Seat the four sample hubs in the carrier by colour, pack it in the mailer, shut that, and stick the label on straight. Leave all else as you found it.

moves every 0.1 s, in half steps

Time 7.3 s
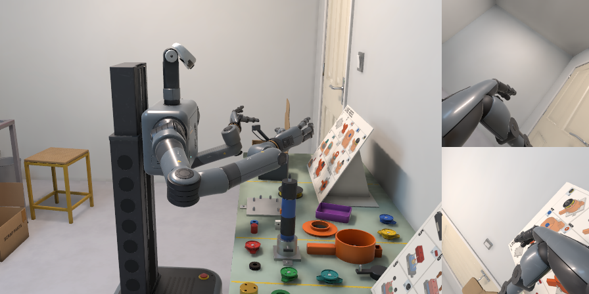C515 R567588642519492598593471479096t517487622i529606624m506607625r482607621e476609538 L535606774578498562560532426096t517513622i529394624m506393625r482393621e436656737

hold
R500496500 L500494500
R500484500e500484500 L500482500e500484500
R500466500e500466500 L500468500e498464500
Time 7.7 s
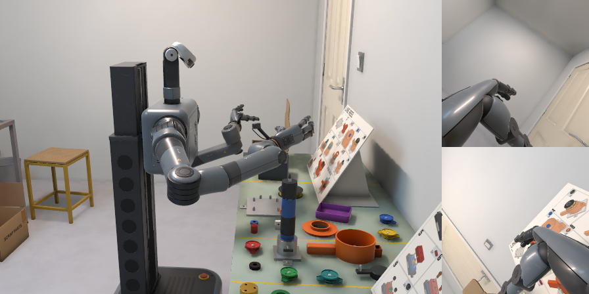C515 R567586642519492598593471479096t517487622i529606624m506607625r482607621e476607538 L535603774578498562560532426096t517513622i529394624m506393625r482393621e436655737

R498452500e500454500 L498454500e500454500
R498446500e500454500 L498446500e506458499
R500448500e502456500 L500448500e506460499
R500456500e500458500 L500458500e502458500
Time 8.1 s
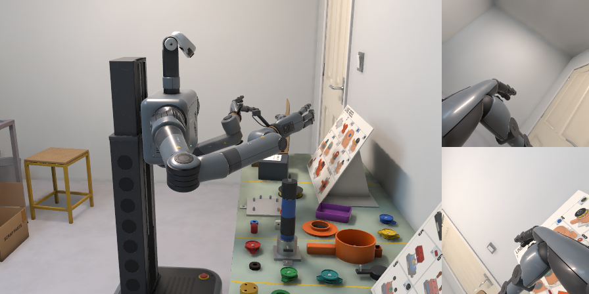C515 R567576642519492598593471479096t517487622i529606624m506607625r482607621e476598538 L535594774578498562560532426096t517513622i529394624m506393625r482393621e437646737

R500460500e500460500 L500462500e498458500
R500460500e500460500 L500460500e500458500
R500460500e500458500 L500458500e500458500
R500466500e500458500 L500464500e496456500
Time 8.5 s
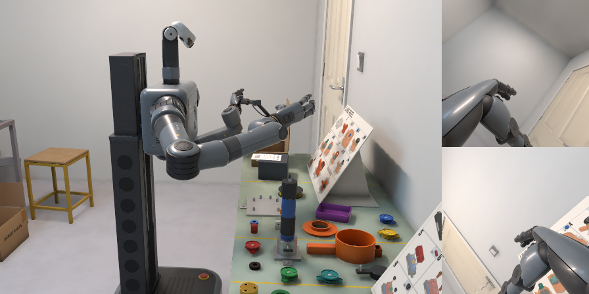C515 R567567642519492598593471479096t517487622i529606624m506607625r482607621e476589538 L535585774578498562560532426096t517513622i529394624m506393625r482393621e437637737

R500480500e498468500 L500480500e492462499
hold
hold
hold
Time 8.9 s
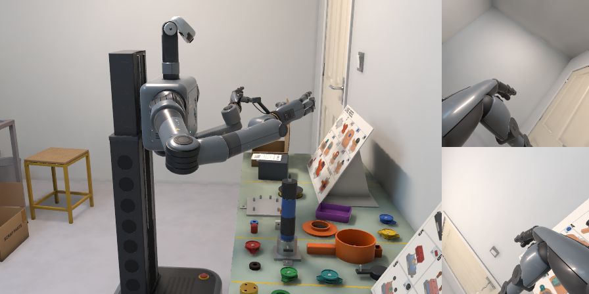C515 R567565642519492598593471479096t517487622i529606624m506607625r482607621e476585538 L535583774578498562560532426096t517513622i529394623m506393625r482393621e435632736

hold
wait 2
Rr501492501
Rr503463497
Rr505438472
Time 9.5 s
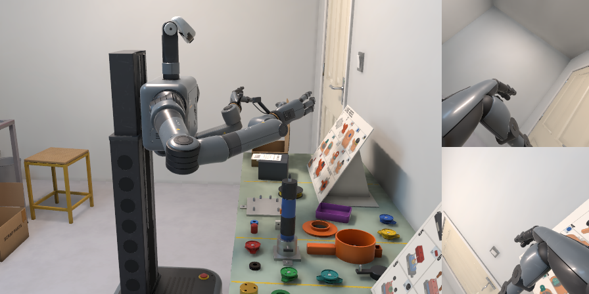C515 R567565642519492598593471479096t517487622i529606624m506607625r483593622e476585538 L535582774578498562560532426096t517513622i529394624m506393625r482393621e436632736

Rr504447451
Rr501474456
Rr500494476
hold
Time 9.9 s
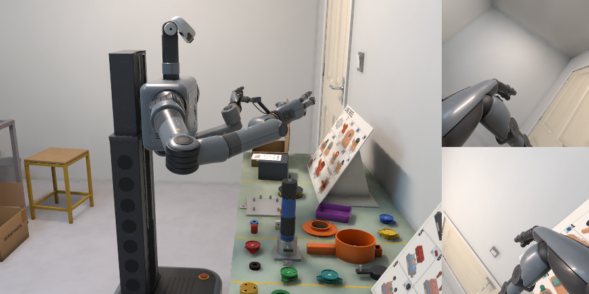C515 R567565642519492598593471479096t517487622i529606624m506607625r487540573e476585538 L535582774578498562560532426096t517513622i529394623m506393625r482393621e436632736

Rr500500494
R493490491494502503500t500505502i499495501m500494500
R483474476483508508500t500511502i499489501m500489500
R472462461473512511500t500511502i499489501m500488500
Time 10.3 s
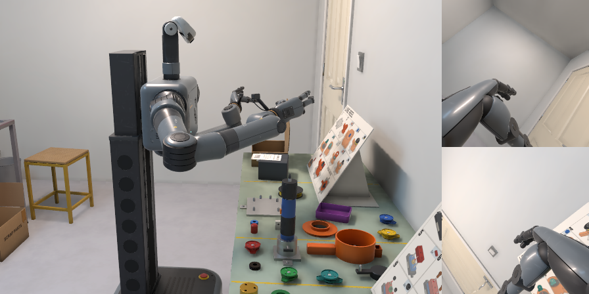C515 R566563640522498598593472478092t517492623i528600625m506601625r487540567e472582536 L535582774578498562560532426096t517513622i529394624m506393625r482393621e435632736

R465460451467516514500t500510500i499488500m500488500e430432481
R463460452463516514500t500510500i499489500m500488500e424416486
R463460454463516514500t500509500i499490500m500490500e429434496
R463460456462514516500t500504500i500496500m500495500e446474500 Le498498500
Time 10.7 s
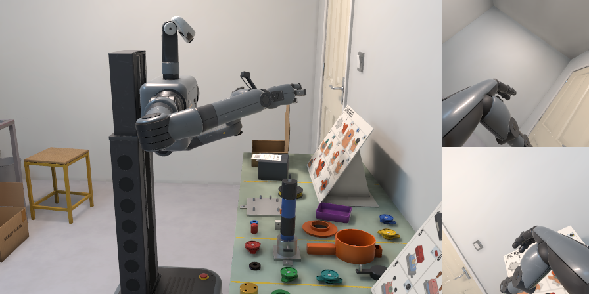C515 R558555629532525591593476474064t517505624i527585625m506586625r487540567e457567533 L535582774578498562560532426096t517513622i529394623m506393625r482393621e435632736

R464458448462516516500t500503500i500498500m500497500
R459454440458518517500t500503500
R454446430450522519500t500503500
R450442427446524522500i500498500m500498500
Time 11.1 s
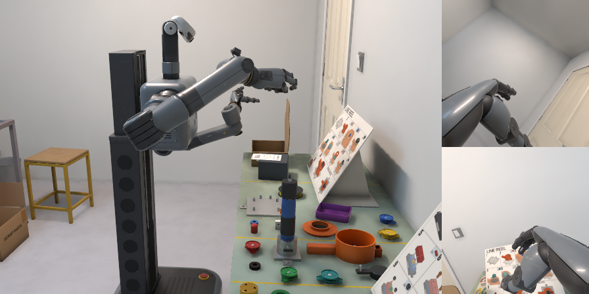C515 R550547616538557573592479468058t517509624i527583625m506583625r487540567e451565534 L535582774578498562560532426096t517513622i529394624m506393625r482393621e435632737

R448440427446524524500t500499500i500499500m500499500
R450442429444524524500t500501500i500499500m500499500
R452446429444524522500i500501500m500501500
R460458430446526522500
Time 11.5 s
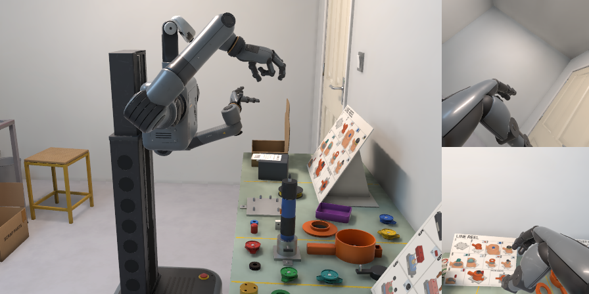C515 R539537600536585538590480460056t517510624i527582625m506582625r487540567e452552535 L535582774578498562560532426096t517513622i529394624m506393625r482393621e435632737

R474478430450530523500
R497512432462540522500
R519546430474550517500
R530564422481552514500
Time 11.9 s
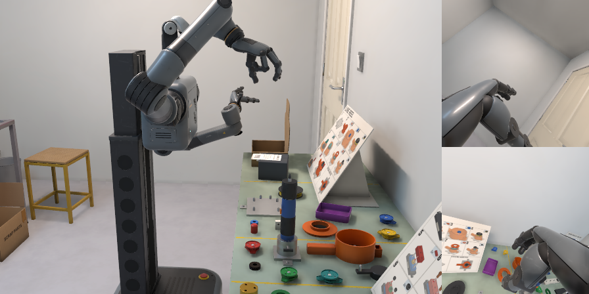C515 R537539585527596503579480442056t517510624i527583625m506583625r487540567e453542538 L535582774578498562560532426096t517513622i529394623m506393625r482393621e435632737

R533562414483546510500
R528546402485528506500
R519526391488510501500
R512512384490500497500e482578480
